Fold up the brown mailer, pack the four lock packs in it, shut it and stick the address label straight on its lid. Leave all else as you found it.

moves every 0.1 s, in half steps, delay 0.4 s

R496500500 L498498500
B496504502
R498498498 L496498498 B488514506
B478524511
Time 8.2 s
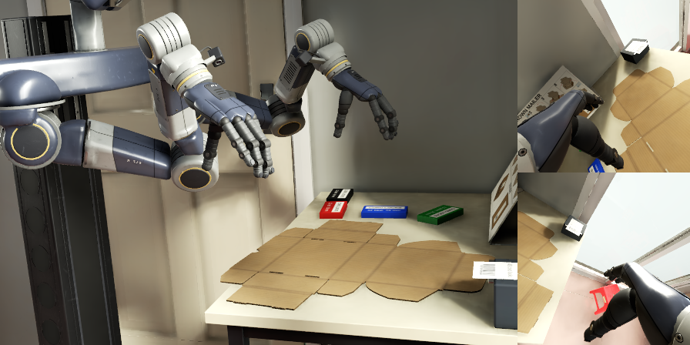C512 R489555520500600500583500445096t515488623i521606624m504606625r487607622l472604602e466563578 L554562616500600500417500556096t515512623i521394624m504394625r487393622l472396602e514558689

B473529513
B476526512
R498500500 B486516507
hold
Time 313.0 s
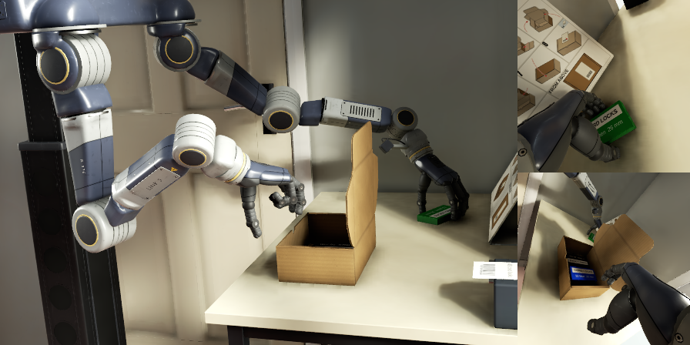C512 R504587551521597516579474556076t515501624i524593625m506592625r490540567l478539560e423587562 L603620652500600500434500575077t515499624i521408625m504408625r487407621l473408608e513554679

Lt500497500i500502500m500501500r500505500
Lt501488499i500504500m500501500r500501500l500499500
Lt501478497i500507499m500502499r500502500
Lt501478497i500509499
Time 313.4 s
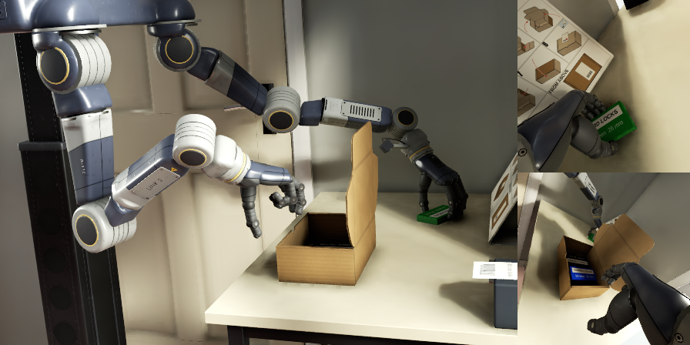C512 R504587551521597516579474556076t515501624i524593625m506592625r490540567l478539560e423587562 L603620652500600500434500575056t515489624i521418625m504419625r487418621l472421609e513554679

Lt500477496i500513498m500508498l500504500
Li500514498
hold
hold
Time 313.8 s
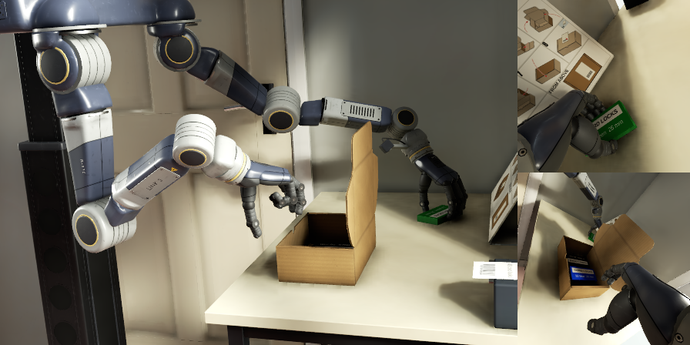C512 R504587551521597516579474556076t515501624i524593625m506592625r490540567l478539560e423587562 L603620652500600500434500575053t516487624i521419626m504419625r487419622l472420609e513554679

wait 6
L496496497
L494494497
L496496499
hold
Lt499478496m500507499
L496490499
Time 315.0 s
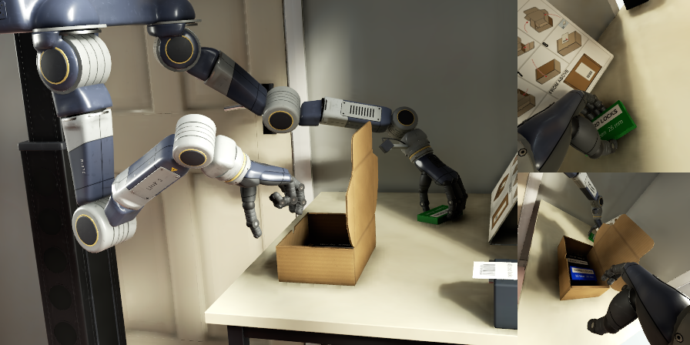C512 R504587551521597516579474556076t515501624i524593625m506592625r490540567l478539560e423587562 L603619652500600500434500575052t515487624i521420625m504419625r487420622l472424609e513554679

L496458499
L496424499e495494530
L496408499
L492410499
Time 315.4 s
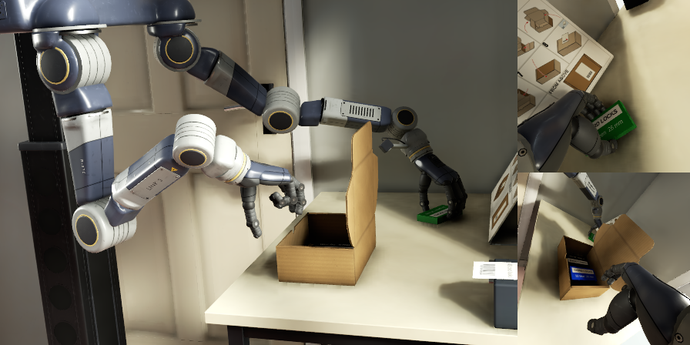C512 R504587551521597516579474556076t515501624i524593625m506592625r490540567l478539560e423587562 L603619652500600500434500575052t515487624i521420625m504419625r487420622l472424609e513554679

L476422498500506500500
L452436497500512500500
L422454494500520502500
L398470492500528502500e450536533
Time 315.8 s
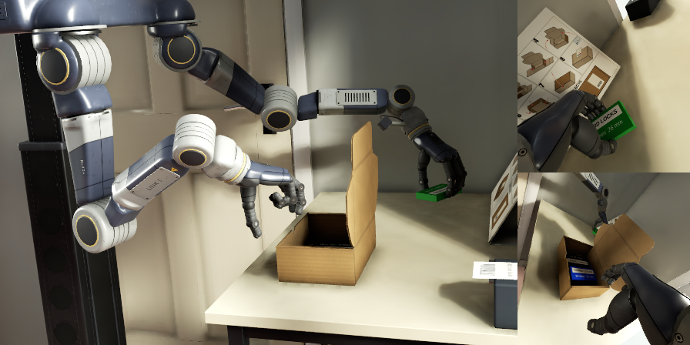C512 R504587551521597516579474556076t515501624i524593625m506592625r490540567l478539560e423587561 L603603652500600500434500575052t515487624i521420625m504419625r487420622l472424609e512554684

L382480492500532500500e441542531
L374484489500534502500e436544522
L372488488500534502500e437540515
L375488487500536502500
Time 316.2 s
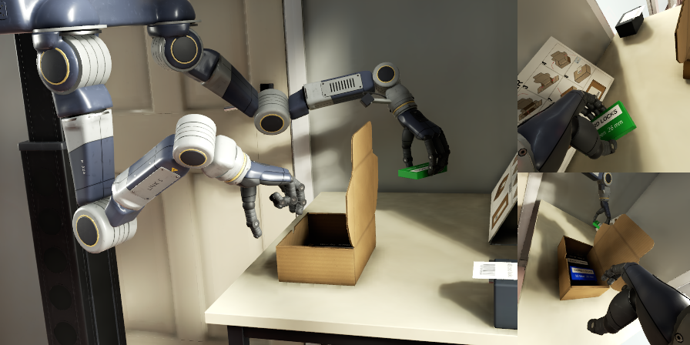C512 R504587551521597516579474556076t515501624i524593625m506592625r490540567l478539560e423587561 L590591651500600500443500582052t515487624i521420625m504419625r487420622l472424609e506556691

L384490476500536502500
L399494462500534502500
L415496444500534502500
L432500429500534502500
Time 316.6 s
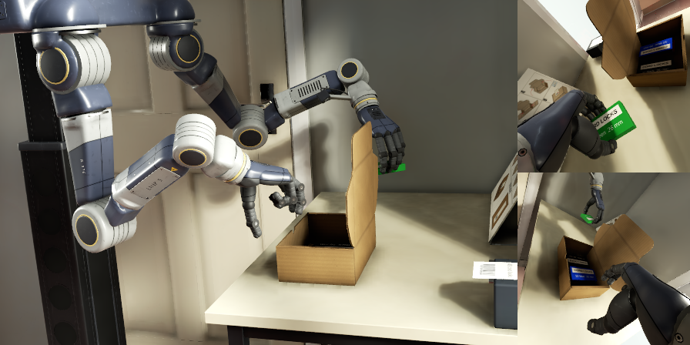C512 R504587551521597516579474556076t515501624i524593625m506592625r490540567l478539560e423587561 L563587649501600500465500594052t515487624i521420625m504420625r487420622l472424609e492566696

L453504412500534502500e523498481
L469506398500532502500e542490478
L479508389500532502500e554484466
L481508384498532500500e559480457
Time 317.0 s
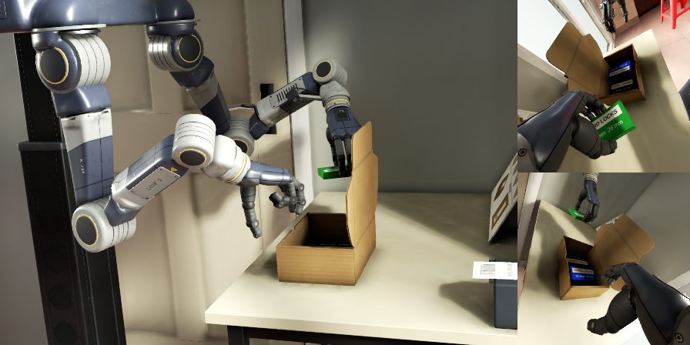C512 R504587551521597516579474556076t515501624i524593625m506592625r490540567l478539560e423587561 L543586639501600500491500600052t515487624i521420625m504420625r487420622l472424609e483572694

L484508382498532500500
L484508392498528500500
L490504434498516500500
L495500479498506500500
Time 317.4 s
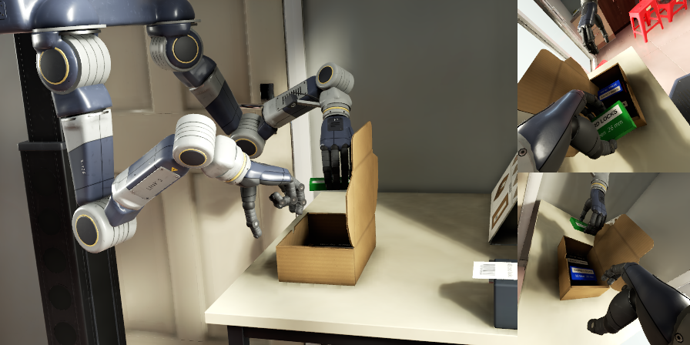C512 R504587551521597516579474556076t515501624i524593625m506592625r490540567l478539560e423587561 L536588617500600501516500599052t515487624i521420625m504420625r487420622l472424609e491571688

hold
hold
hold
Li500512499r501504499
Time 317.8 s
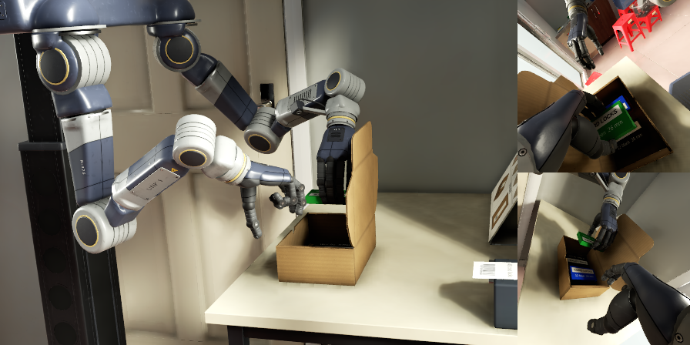C512 R504587550521597516579474556076t515501624i524593625m506592625r490540567l478539560e423587561 L534589598500600500533500595052t515487624i521420625m504419625r487420622l472424609e502566678

L500500500
L500502500
hold
hold
